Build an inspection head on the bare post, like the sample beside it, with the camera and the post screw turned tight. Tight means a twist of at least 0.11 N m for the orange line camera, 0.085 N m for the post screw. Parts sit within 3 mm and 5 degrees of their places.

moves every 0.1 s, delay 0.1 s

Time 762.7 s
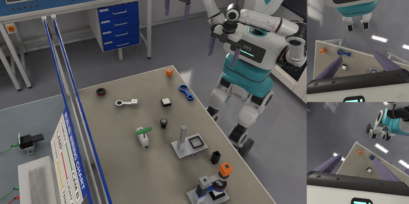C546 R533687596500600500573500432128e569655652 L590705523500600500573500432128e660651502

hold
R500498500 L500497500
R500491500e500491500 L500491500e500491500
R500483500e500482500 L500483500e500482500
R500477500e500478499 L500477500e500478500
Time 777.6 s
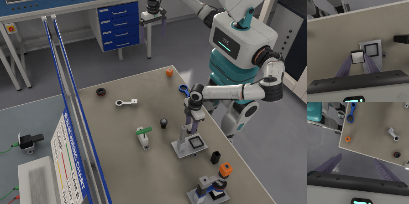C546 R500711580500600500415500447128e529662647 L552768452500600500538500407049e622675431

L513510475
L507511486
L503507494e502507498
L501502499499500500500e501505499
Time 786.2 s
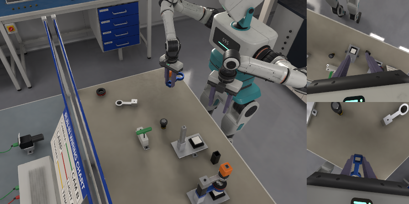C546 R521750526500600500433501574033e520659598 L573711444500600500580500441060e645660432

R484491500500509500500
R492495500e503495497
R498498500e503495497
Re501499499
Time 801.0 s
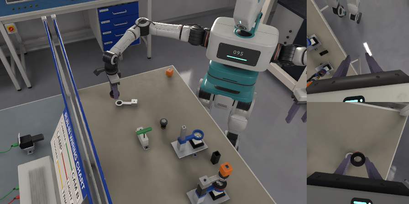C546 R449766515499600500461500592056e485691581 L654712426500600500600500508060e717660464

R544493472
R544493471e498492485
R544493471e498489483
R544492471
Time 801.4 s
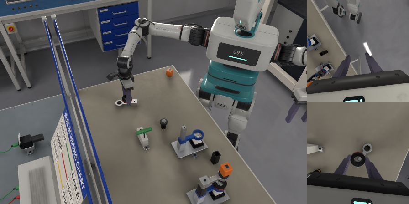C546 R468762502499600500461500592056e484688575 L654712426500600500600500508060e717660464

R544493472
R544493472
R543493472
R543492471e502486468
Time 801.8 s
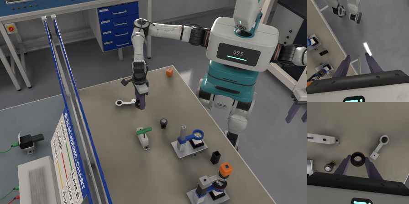C546 R487759489499600500461500592056e483684564 L654712426500600500600500508060e717660464

R544492471e504485466
R544492471e506487464
R543493472e508489464
R543493472e511489462
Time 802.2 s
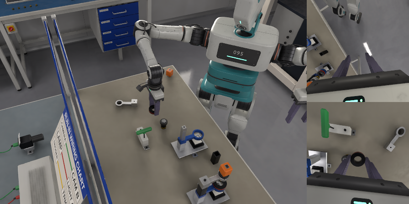C546 R504756478499600500461500592056e485679552 L654712426500600500600500508060e717660464

R543492471e514489461
R543492471
R543493472
R544493472
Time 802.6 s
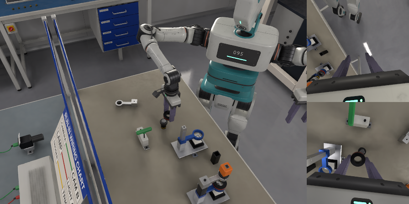C546 R526753463500600500461500592056e493674530 L654712426500600500600500508060e717660464

R544493471
R543494471
R543495472e531493465
R541499473e531496468
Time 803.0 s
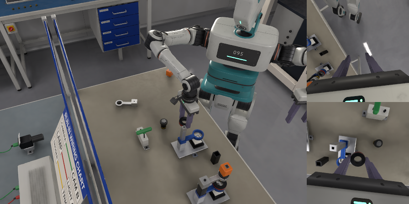C546 R546750451500600501461499592056e505671513 L654712426500600500600500508060e717660464

R537502475
R526508483
R514510490
R505507496
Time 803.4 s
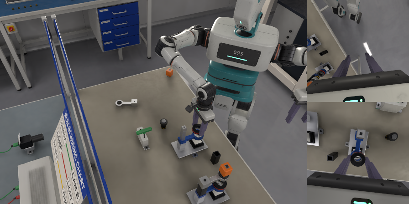C546 R558753443500600500461500592056e515673503 L654712426500600500600500508060e717660464

hold
hold
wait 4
R500501500
R500502500
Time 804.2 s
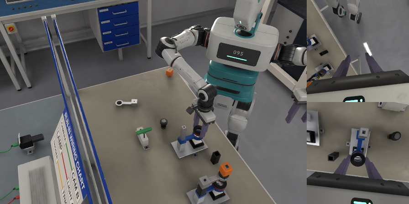C546 R558754443500600500461500592056e515673503 L654712426500600500600500508060e717660464

R500503499
R500504499
R500505500
R500506500
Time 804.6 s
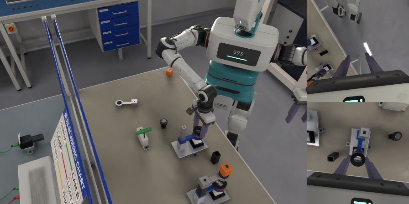C546 R558755442500600500461500592056e515674503 L654712426500600500600500508060e717660464

R500506500
R500505500
R500504501
hold
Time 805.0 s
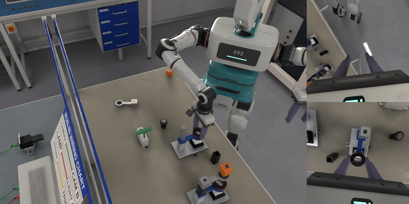C546 R558757442500600500461500592056e515675502 L654712426500600500600500508060e717660464

hold
R500500500500500500500
hold
hold
hold
R500500500500500500514
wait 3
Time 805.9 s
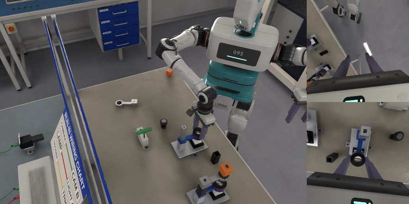C546 R558757442499600499461501592056e515675503 L654712426500600500600500508060e717660464

hold
hold
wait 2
R500492500501498500500
R501484499501494500484
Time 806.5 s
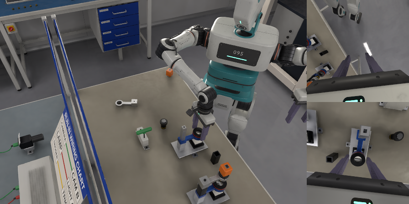C546 R558757442499600499461500592070e515674503 L654712426500600500600500508060e717660464

R505481494499484502500
R509484488498473503500
R512490482497468503500
R514496480497467503500
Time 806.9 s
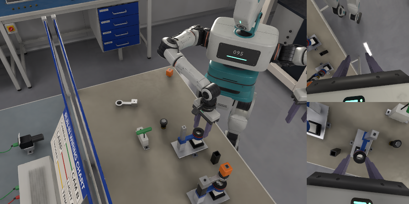C546 R560750439497600497435500576054e520673500 L654712426500600500600500508060e717660464

R515500479496466503500
R516501478495466502500
R517502478495466502500
R517504479495467501500
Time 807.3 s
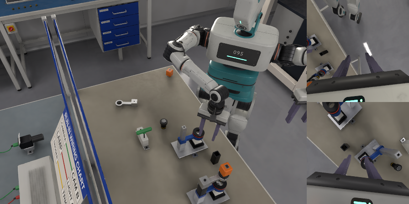C546 R567749429496599490406500534054e526675496 L654712426500600500600500508060e717660464

R517506479495467500500
R516507479495467500500
R515510482495468499500
R513511485496472499500
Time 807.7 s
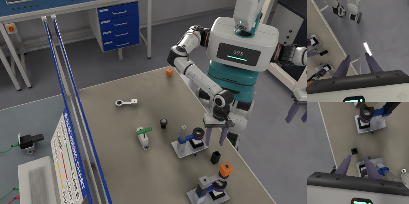C546 R574752420503598482401500483054e530681493 L654712426500600500600500508060e717660464

R508512490497481499500
R505512495498490499500
R501507498
hold
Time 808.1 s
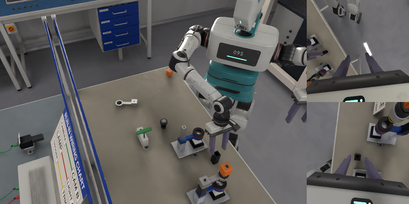C546 R578757416509598480409500459054e530685492 L654712426500600500600500508060e717660464

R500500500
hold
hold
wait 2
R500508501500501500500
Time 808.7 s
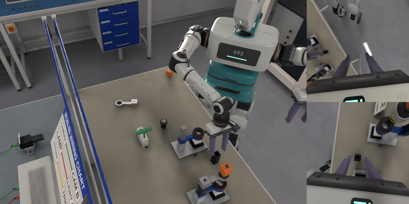C546 R578758416509598480408500460054e530685492 L654712426500600500600500508060e717660464

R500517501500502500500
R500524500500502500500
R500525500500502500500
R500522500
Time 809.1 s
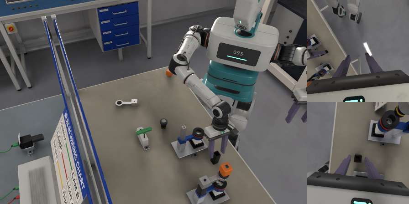C546 R578767416508598480407500463054e531689491 L654712426500600500600500508060e717660464

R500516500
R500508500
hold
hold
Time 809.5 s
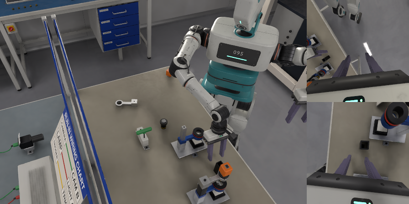C546 R578771416508598480407500463054e531692491 L654712426500600500600500508060e717660464

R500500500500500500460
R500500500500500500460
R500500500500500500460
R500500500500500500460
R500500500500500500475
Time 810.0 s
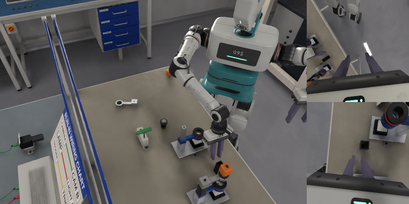C546 R578771416508598480407500463014e531692491 L654712426500600500600500508060e717660464

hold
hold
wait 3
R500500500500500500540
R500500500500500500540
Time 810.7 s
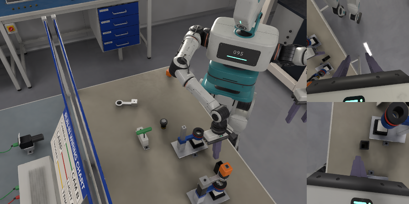C546 R578771416508598480407500463000e531692491 L654712426500600500600500508060e717660464

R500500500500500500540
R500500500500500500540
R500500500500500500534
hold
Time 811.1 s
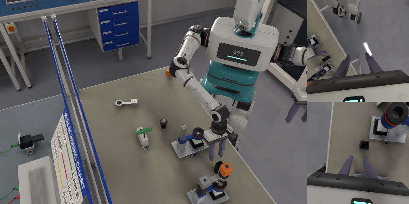C546 R578771416508598480407500463058e531692491 L654712426500600500600500508060e717660464

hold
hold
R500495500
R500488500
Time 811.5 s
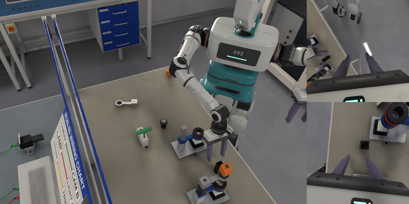C546 R578770416508598480407500463063e531691491 L654712426500600500600500508060e717660464

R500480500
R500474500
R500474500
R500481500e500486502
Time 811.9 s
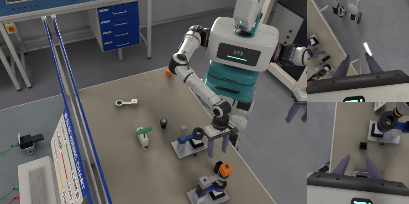C546 R578760416508598480407500463063e530686492 L654712426500600500600500508060e717660464

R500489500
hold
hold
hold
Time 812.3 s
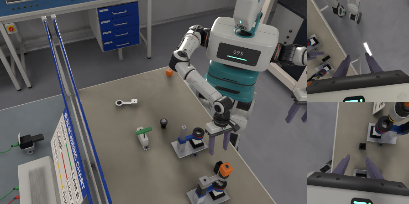C546 R578757416508598480407500463063e531683492 L654712426500600500600500508060e717660464

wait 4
R501500492500499500490
R502500482500498500500
R504500475500497500500
R504500473499497500500
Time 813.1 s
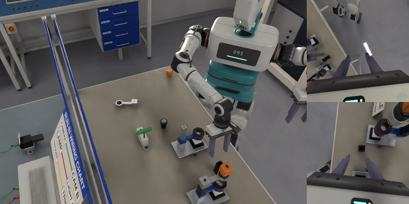C546 R578757411509598481408500461056e538686489 L654712426500600500600500508060e717660464

R503499477499498500500
R501499484
R501500491
hold
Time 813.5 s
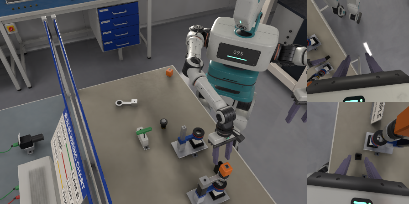C546 R580757403509598481409501458053e549689486 L654712426500600500600500508060e717660464

hold
hold
hold
hold
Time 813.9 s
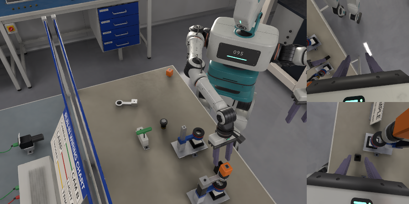C546 R580757402509598480409500458053e548689486 L654712426500600500600500508060e717660464

R500500500500499500500
hold
R500500500500500500500
hold
R500501500
R500508501
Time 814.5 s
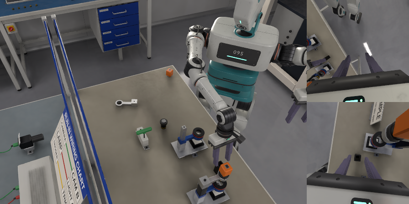C546 R580757402509598480409500458053e548689486 L654712426500600500600500508060e717660464

R500517501
R500523500
R500525500
R500522500
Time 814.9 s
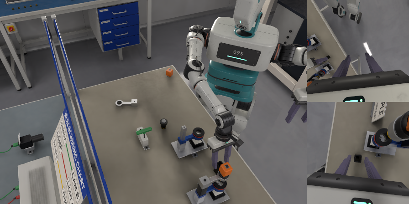C546 R580767402509598481409500458053e548694486 L654712426500600500600500508060e717660464

R499515500
R500508500
hold
R500500500
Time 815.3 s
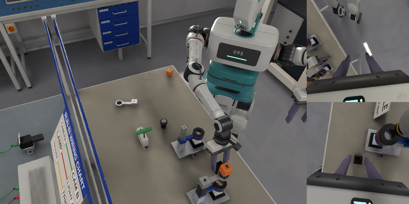C546 R580771402509598480409500458053e549696486 L654712426500600500600500508060e717660464

R500500500500500500460
R500500500500500500460
R500500500500500500460
hold
R500500500500500500465
hold
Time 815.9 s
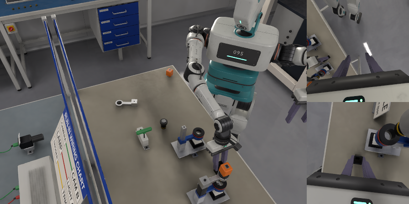C546 R580771402509598480409500458029e549696486 L654712426500600500600500508060e717660464

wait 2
R500488500
R499476500
R497462501
R497454503500501500500
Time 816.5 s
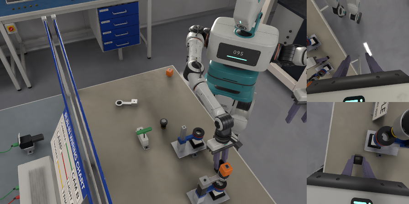C546 R579764403509598480409500458029e547691486 L654712426500600500600500508060e717660464

R493450505
R490451508
R485453511
R480456514
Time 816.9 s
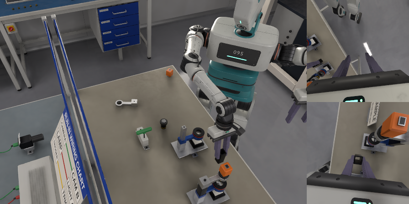C546 R576742405509597480409500459029e540679489 L654712426500600500600500508060e717660464

R475461518501501500500
R470467522
R465475526
R462481528500501499500
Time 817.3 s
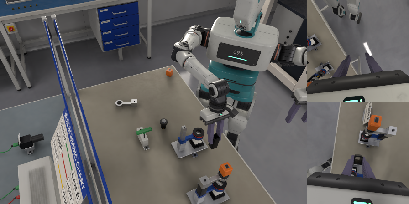C546 R564726414508598480409499459029e526670497 L654712426500600500600500508060e717660464

R461485528
R460488528
R462493528
R466497525
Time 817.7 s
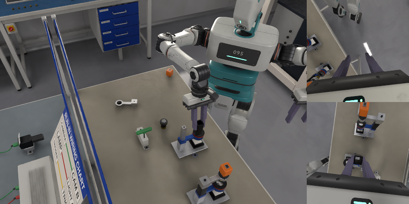C546 R546720427509597479408500460029e509669510 L654712426500600500600500508060e717660464

R476504517501501500500
R486509510e490502510
R495507504e497499504
R499502501
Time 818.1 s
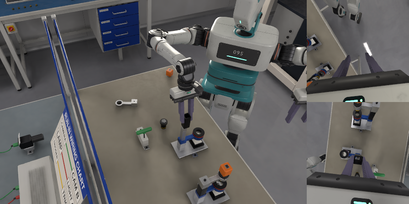C546 R537722433509598480408500461029e503669516 L654712426500600500600500508060e717660464

hold
hold
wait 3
R500500500
R500502499
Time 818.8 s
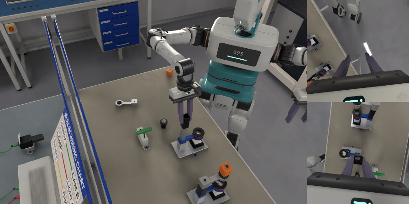C546 R537722434509598480408500461029e503669516 L654712426500600500600500508060e717660464

R500503499
R499505500
R500505500
R500505500
